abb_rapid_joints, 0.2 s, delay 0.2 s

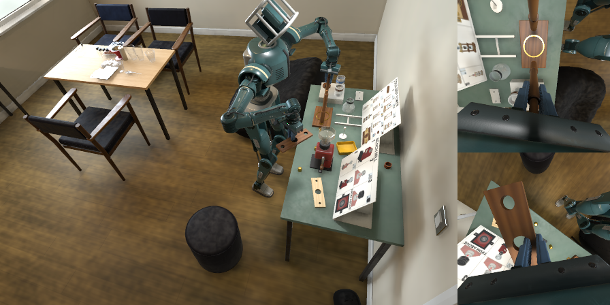R joints 80 87 -73 127 93 -96 -21, 329 -363 1091, 1 -1 -100, -88 48 -1, 11. L joints 71 71 -81 131 79 -87 149, 331 264 1005, 1 0 -100, -100 3 -1, 19. Torso joints 492. Base. Camera 684 -1340 2224, -41 51 -76, 86 50 -13
T_ROB_R: MoveAbsJ [80.5,86.9,-73.4,126.7,93.3,-95.9,-21.3], vmax, fine, tool0;
T_ROB_R: g_MoveTo 11.1;
T_ROB_L: MoveAbsJ [71.3,70.8,-81.4,131.5,79.2,-87.0,149.1], vmax, fine, tool0;
T_ROB_L: g_MoveTo 19.5;
Set_torso [491.9];
Set_base [0.0,0.0,0.0];

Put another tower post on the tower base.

T_ROB_R: g_MoveTo 0.2;
T_ROB_L: MoveAbsJ [70.2,70.8,-82.0,131.2,77.8,-85.9,148.9], vmax, fine, tool0;
T_ROB_L: g_MoveTo 0.1;
Set_base [-0.1,0.0,0.0];
